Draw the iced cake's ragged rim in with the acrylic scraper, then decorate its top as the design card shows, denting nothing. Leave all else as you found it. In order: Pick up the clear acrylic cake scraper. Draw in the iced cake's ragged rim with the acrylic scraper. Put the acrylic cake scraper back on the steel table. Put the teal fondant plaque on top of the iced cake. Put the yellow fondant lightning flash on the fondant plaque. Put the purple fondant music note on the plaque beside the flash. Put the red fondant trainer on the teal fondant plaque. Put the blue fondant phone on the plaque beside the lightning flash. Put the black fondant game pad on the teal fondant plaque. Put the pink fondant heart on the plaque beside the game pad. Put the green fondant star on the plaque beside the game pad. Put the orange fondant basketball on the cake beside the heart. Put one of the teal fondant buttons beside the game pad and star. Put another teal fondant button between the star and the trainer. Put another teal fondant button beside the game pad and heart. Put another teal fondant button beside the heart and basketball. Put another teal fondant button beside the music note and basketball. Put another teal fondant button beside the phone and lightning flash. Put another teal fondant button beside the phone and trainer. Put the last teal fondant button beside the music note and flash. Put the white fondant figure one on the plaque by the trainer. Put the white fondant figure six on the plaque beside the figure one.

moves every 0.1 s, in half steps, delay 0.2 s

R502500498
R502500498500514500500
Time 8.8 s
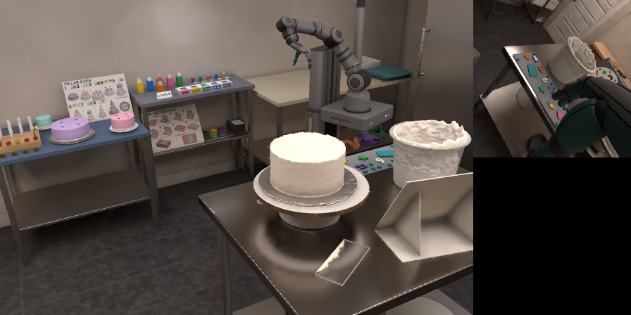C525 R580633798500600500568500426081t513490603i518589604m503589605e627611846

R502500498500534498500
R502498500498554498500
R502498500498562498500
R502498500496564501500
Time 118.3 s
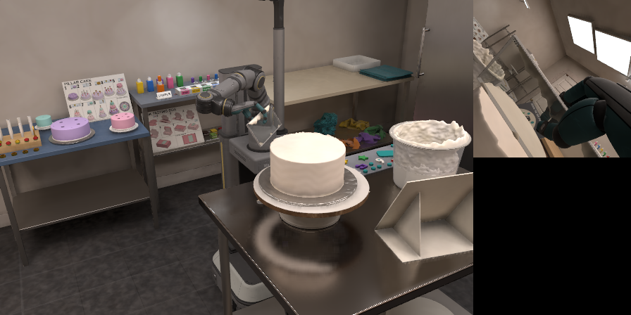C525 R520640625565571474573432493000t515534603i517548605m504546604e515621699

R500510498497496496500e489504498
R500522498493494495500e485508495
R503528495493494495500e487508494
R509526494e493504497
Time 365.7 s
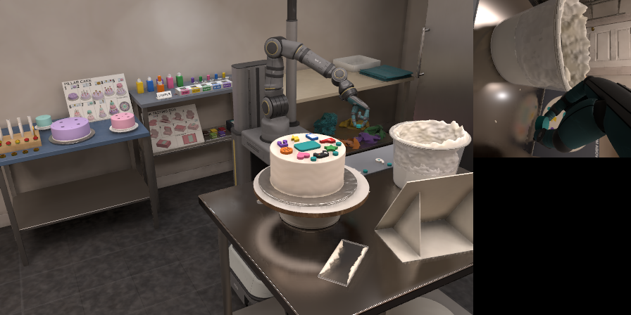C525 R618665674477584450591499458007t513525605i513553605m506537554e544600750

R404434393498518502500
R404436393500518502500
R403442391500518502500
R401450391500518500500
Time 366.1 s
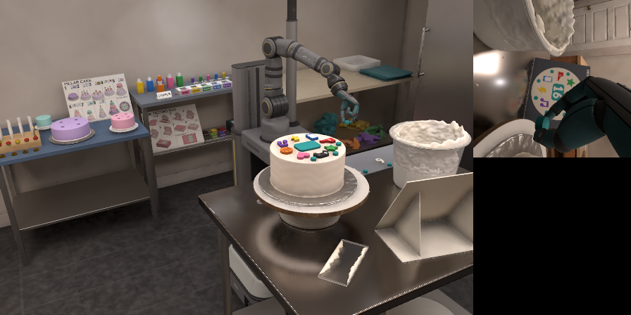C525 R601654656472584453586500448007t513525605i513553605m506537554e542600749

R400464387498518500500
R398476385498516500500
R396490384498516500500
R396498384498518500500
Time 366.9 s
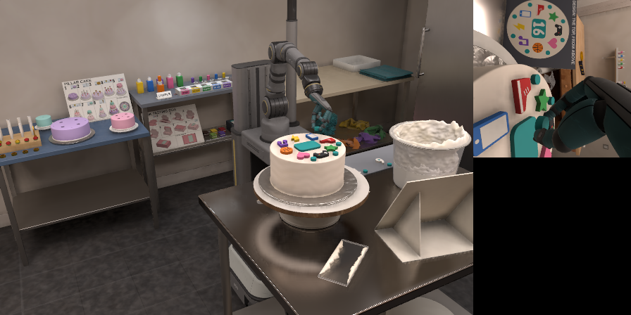C525 R565645616463584461573500431007t513525605i513553605m506537554e546602730

R405508392500514500500
R414516403500512500500
R432530424498508500500
R451542446
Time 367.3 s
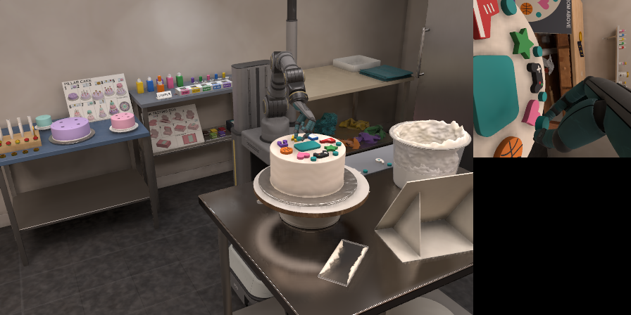C525 R547646597459584465566500425007t513525605i513553605m506537554e546608712

R474546470498502500500
R489540488
R499526496t501505498i501496499
Rt501504499i500497500m500500501
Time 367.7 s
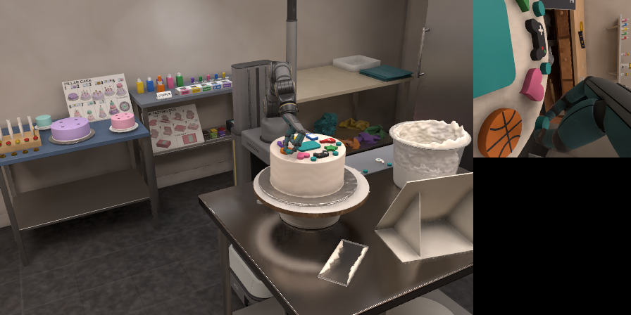C525 R538653588458584466564500423007t513525605i513553605m506537554e543616701

Ri500497499m500500502
Ri500496499
hold
hold
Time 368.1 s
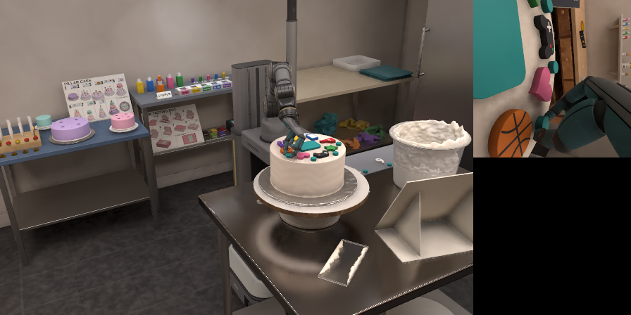C525 R538655588458584465564500423007t513526604i513553605m506537556e543616701

hold
R500500500
R500500502
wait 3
Rt500503499i501497499m500500501
Rt500501500i500499500m500500501
Rt500499500i500501500m500500499
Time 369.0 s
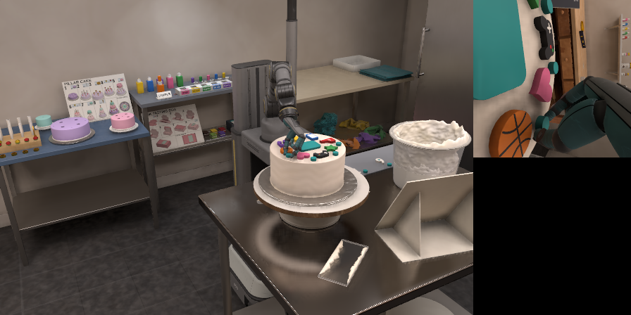C525 R539655588458584465564500423007t513525604i513553605m506537556e543616701

Rt500499500i500501500m500500499
Rt500498500i500502500
Rt500497500i500503500
hold
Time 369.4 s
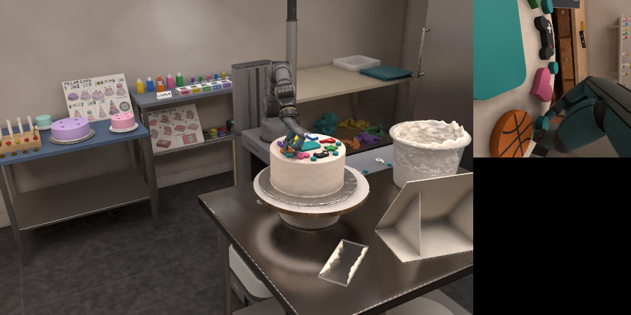C525 R539655588458584465564500423009t513524605i513555606m506537556e543616701

Rm500499503
R500498500
R500482502m500500502
R505464505m500500502
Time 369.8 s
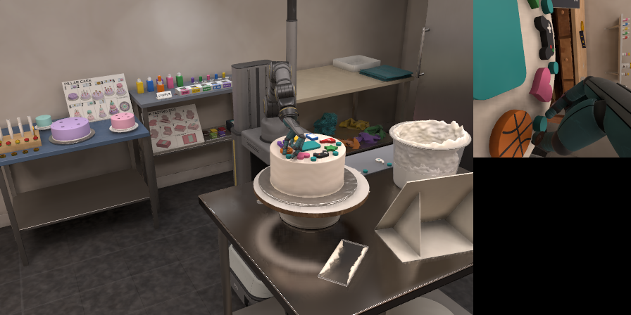C525 R539655588458584465564500423013t513522605i513558606m506536557e543616701

R525450524502496498500
R548450546505492495500m500500502
R574460575508486490500m500500502
R589474593512482487500
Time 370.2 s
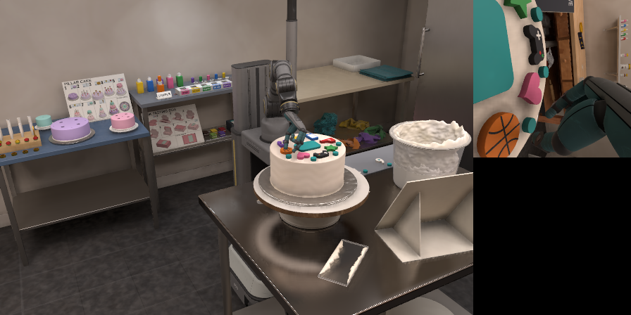C525 R541649590459584465565500424013t513521605i513558606m506536560e543615702

R602488604515478485500m500500502
R604494606517476484500
R607496607517476484500
R606496606520476486500
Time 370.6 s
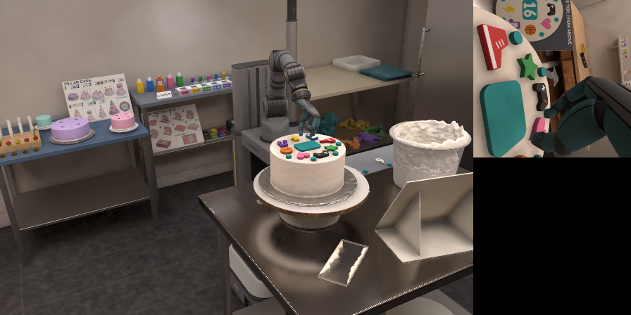C525 R557645606469589467573500431013t513521605i513558606m506536562e545607714

R609498607520474486500
R606502604520474488500
R604518602520474488500
R601538598522476488500
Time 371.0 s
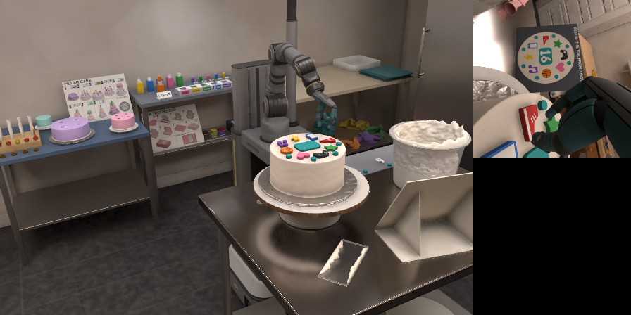C525 R576645625482594473582500443013t513521605i513558606m506536562e545603726

R593566590522476489500
R585588579522476489500
R577604570520474490500
R574610565520476490500
